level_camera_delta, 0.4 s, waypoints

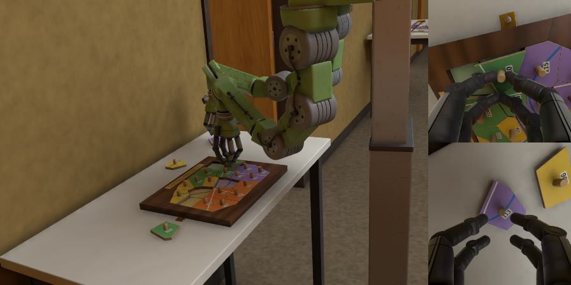R -38 605 1894, 0 100 0, 78 0 63, 30, tips 18 -23 146, 18 23 147, -18 23 147, -18 -23 147. L -10 606 1569, -4 100 1, 72 4 -69, 7, tips 18 13 147, 18 -10 147, -18 -6 146, -18 6 146. Base. Camera 657, -3 32 95, 100 10 0

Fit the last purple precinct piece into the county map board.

R500508501500500500493t500503501i500495500m500495500r500505500 L500501501500501500493t500493497i500511495m500507496r500492496 B500500500
